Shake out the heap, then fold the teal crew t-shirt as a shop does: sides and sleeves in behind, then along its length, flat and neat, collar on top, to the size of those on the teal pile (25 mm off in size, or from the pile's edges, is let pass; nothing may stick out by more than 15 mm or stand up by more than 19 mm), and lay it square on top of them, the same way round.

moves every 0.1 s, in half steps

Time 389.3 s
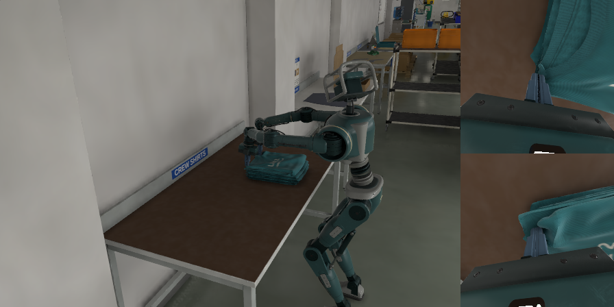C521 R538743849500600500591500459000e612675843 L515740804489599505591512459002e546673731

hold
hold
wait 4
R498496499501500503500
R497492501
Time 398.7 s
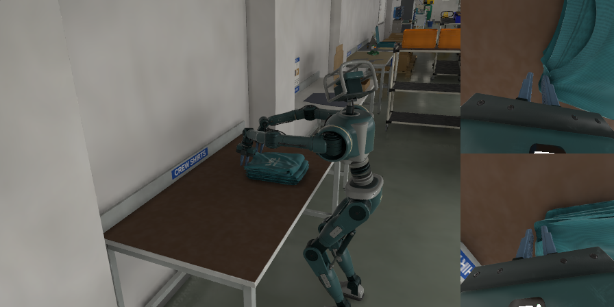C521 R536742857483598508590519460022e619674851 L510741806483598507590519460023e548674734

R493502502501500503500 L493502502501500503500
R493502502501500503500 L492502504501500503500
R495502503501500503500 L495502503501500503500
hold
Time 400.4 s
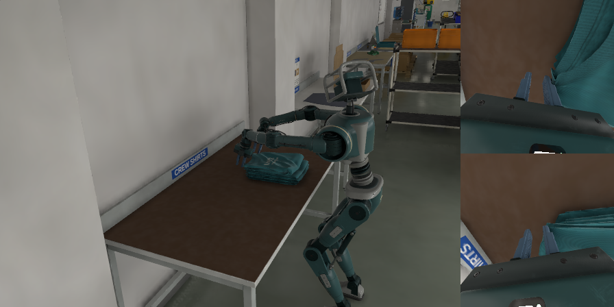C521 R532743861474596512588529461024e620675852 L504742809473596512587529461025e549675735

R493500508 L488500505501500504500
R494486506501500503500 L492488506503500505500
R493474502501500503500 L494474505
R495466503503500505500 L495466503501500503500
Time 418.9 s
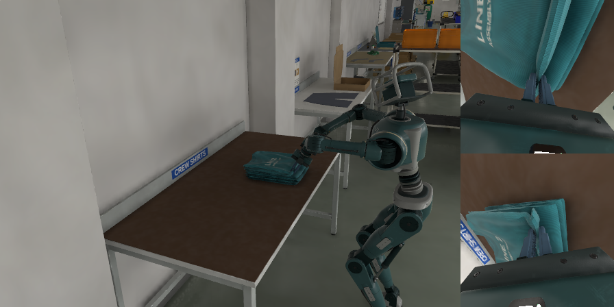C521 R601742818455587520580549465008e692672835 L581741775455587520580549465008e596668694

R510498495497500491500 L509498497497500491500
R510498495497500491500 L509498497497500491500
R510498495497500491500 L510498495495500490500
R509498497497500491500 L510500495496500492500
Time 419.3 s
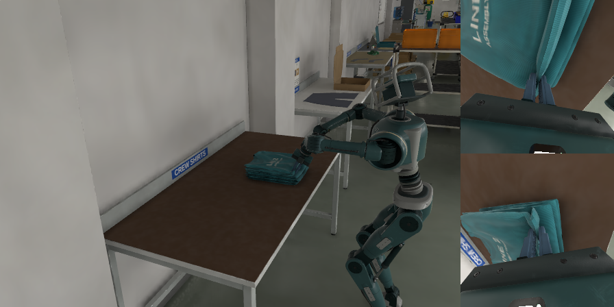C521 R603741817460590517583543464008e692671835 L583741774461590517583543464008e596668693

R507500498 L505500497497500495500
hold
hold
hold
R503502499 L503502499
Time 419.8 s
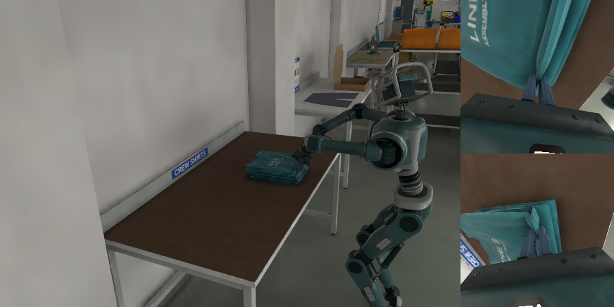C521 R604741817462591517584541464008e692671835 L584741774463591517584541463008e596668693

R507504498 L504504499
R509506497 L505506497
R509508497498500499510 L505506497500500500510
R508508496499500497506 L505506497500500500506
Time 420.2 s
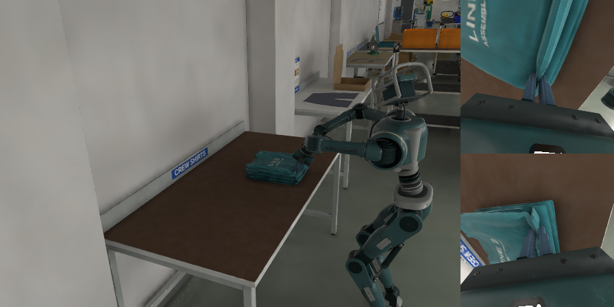C521 R605742816462591516583541464012e693671835 L585741773462591517583541463012e596668693

R507506498499500497512 L507506498500500500513
R505502497500500500500 L507504498
R509504497500500500514e503492503 L508504496500500500519e501492503
R510502495e503492503 L509502497e501490503
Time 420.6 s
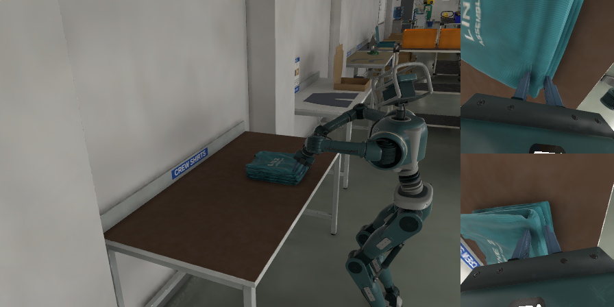C521 R607743816463591516584540464033e693671836 L586742773462591517583541463033e596668693

R508496496500500500511 L509498497500500500511e500496500
R509496497 L510496495
R509496497 L508494494
R505496497
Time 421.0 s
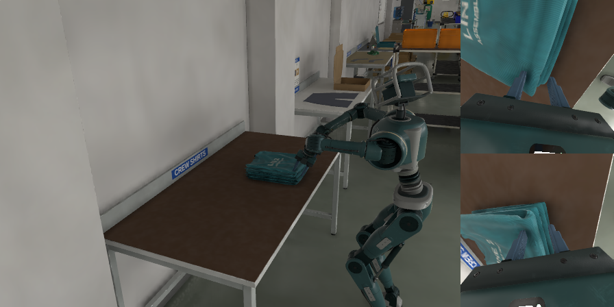C521 R609743815463591516584541464044e695670836 L589742772462591517583541463044e596667693

L502500501
R500500500
hold
hold
R500486500 L500486500
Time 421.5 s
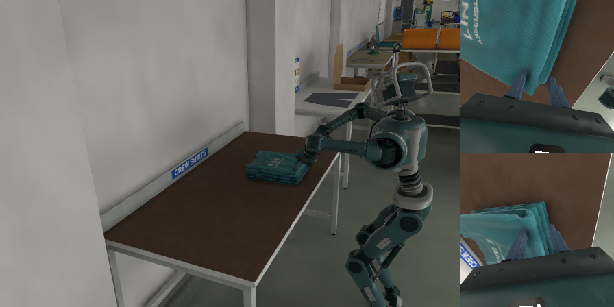C521 R609742815463591516584541464044e695670836 L589742772462591517583541463044e596667693

R500472500 L502472501
R500466500 L503464499
R500468500 L501468498
R500480500 L500480500
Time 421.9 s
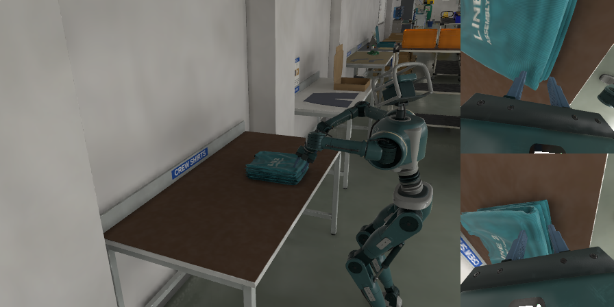C521 R609736815463591516584541464044e696667837 L589735772462591517583541463044e595664692

hold
hold
hold
R505486510 L493486487
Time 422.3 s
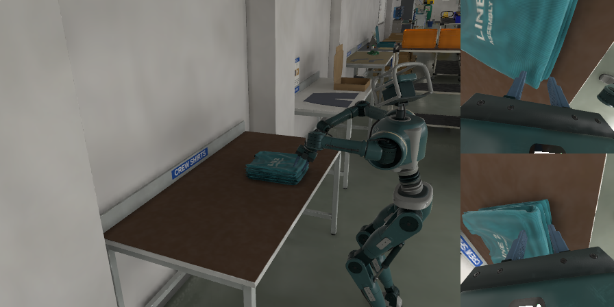C521 R609735815463591516584540464044e696667837 L589734772462591517583541463044e595663692

R510474522 L490474478
R512466527 L488466473
R511470524 L489470474
R507482517 L493480483
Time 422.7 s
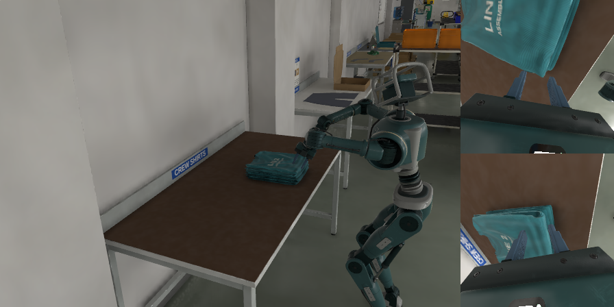C521 R611728820463591516584541464044e701665838 L587728766462591517583541463044e594659685

R502494507
hold
hold
R501464498501500503504e506478500 L502466501500500500504
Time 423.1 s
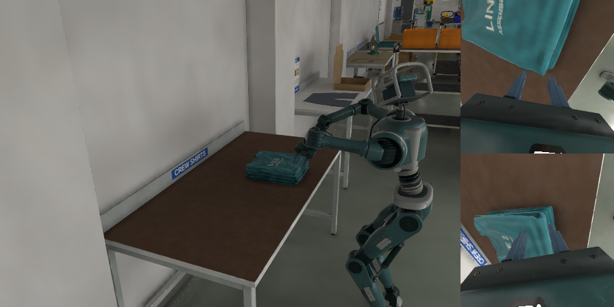C521 R612728820463591516584540464044e701665838 L587727766463591516583541463044e594659685

R505430497503500505508 L504430499501500503508
R507412498 L505412497503500505500
R507416498501500503504 L505414497501500504504
R503416499503500505500 L503416499501498504500
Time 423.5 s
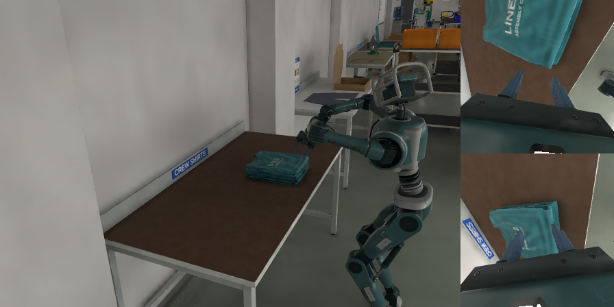C521 R612709820460590518582544464056e704658838 L587709766460590518582544464056e595651682

R505418497503500505504 L504416499501498504504
R505416497e510464495 L505416497503500505500
R505422497501500503500 L505422497
R503452499 L503452499
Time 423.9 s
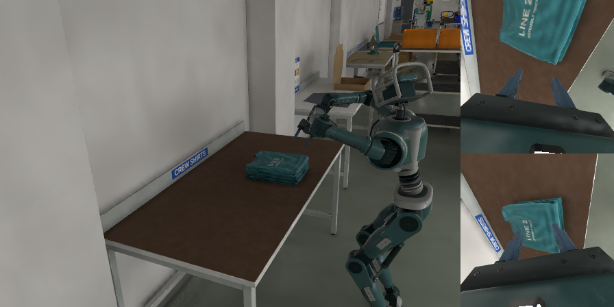C521 R613694820457589519581546465060e706651837 L588693765457588519581547465060e597643681

hold
R499500502 L499500502
hold
hold
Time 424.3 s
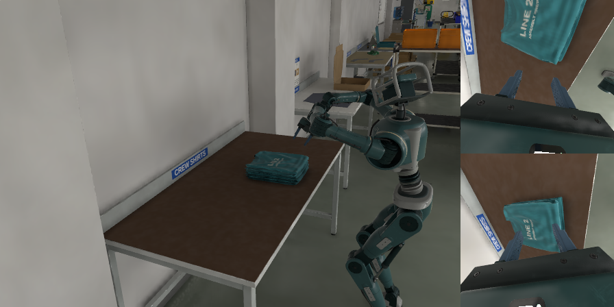C521 R613692820457588519581547465060e707650837 L588691765457588519581547465060e598642681

hold
L500500500
hold
hold
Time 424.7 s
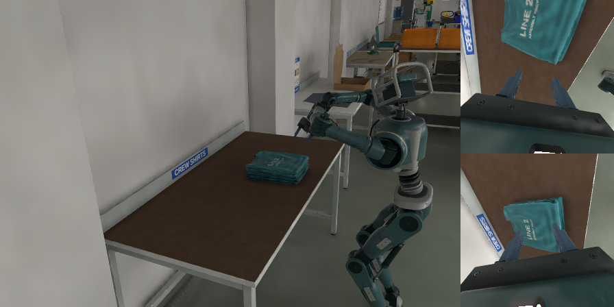C521 R613692820457588519581547465060e707650837 L588691765457588519581547465060e598642681

hold
hold
hold
hold
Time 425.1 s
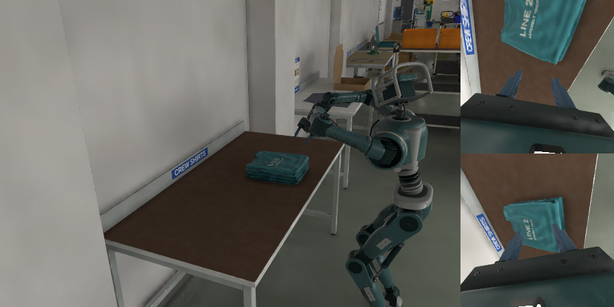C521 R613692820457588519581547465060e707650837 L588691765457588519581547465060e598642681

done
